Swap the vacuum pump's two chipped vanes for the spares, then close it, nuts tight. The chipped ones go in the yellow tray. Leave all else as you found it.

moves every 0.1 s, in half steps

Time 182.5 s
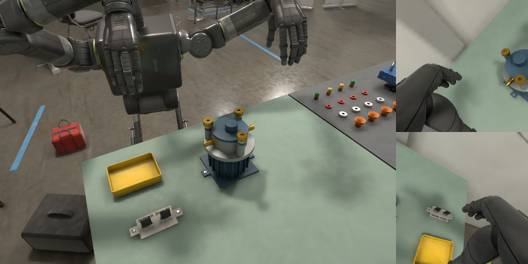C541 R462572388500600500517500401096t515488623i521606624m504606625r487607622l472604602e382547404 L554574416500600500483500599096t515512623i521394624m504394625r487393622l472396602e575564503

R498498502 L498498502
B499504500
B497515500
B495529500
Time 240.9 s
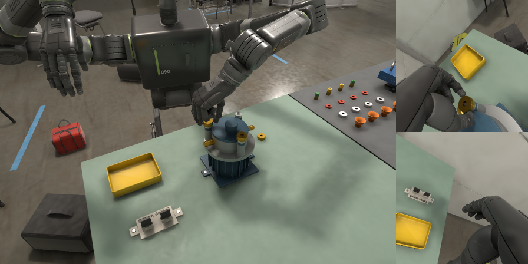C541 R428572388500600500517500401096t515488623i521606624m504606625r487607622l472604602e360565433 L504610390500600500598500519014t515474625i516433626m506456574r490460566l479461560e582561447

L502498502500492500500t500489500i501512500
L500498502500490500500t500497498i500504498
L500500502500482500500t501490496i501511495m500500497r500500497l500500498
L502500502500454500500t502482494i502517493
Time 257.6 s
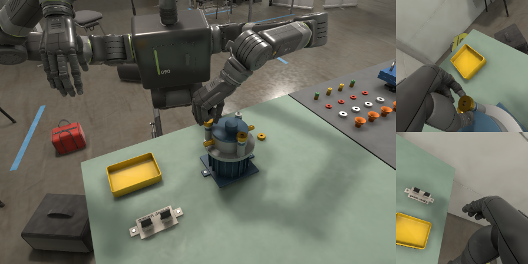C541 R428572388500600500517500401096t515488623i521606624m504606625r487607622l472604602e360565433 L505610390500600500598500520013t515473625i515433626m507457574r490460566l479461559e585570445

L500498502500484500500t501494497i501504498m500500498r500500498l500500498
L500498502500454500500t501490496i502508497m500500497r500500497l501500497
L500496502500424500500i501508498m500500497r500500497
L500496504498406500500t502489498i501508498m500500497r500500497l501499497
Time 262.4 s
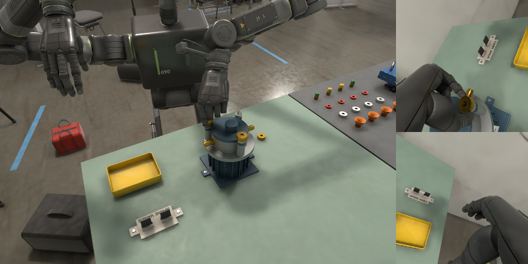C541 R428572388500600500517500401096t515488623i521606624m504606625r487607622l472604602e360565433 L505610390500600500525500597015t514474624i516434625m506455563r491458556l478459551e580551452

L500498502502576500500t500502500i500498500
L502498502500592500500t500502500i500498500
L502498500500596500500t500502500i500498500e525570481
L502498500500596500500i500498500m500500503r500501502l501500502
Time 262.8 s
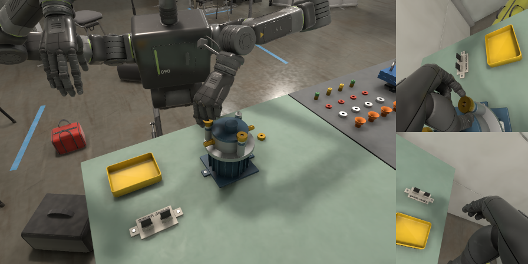C541 R428572388500600500517500401096t515488623i521606624m504606625r487607622l472604602e360565433 L504610390501600500567500574018t514476624i516431625m506456564r491458557l478459552e586562451

L502500502500600502500m500500506r499501504l501501504
L500498502500590502500t501501500i500498500m500501507l500501503
L500498502500554502500m500500506r500501506
Li499499500m500500502l500500502
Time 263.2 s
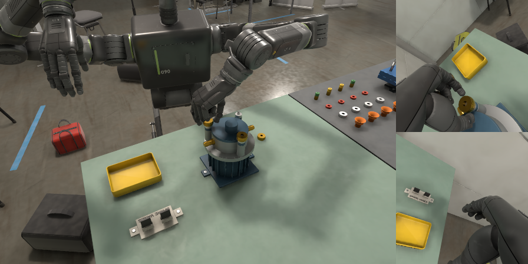C541 R428572388500600500517500401096t515488623i521606624m504606625r487607622l472604602e360565433 L504610390500600500598500519020t515478624i516429625m506457571r490460561l478460555e584572444

L502498504m500500502r500500504
Lm500500502
Ll500500502
Lr500500501
Lt500495500i500504500l501500502
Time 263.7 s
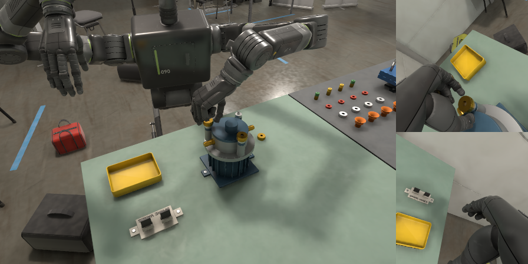C541 R428572388500600500517500401096t515488623i521606624m504606625r487607622l472604602e360565433 L505610390500600500598500518020t515478624i515428625m506457574r490460566l478461558e584572444

L500498502498496500500t500490500i500510500e500488504
L500498502498494500500t500498500i500503500e500484506
L500496502500490500500t501495499i501504499m500500499r500500499l500500499
L500498502500476500500t501491497i502507497m500500497r500500497l500500497
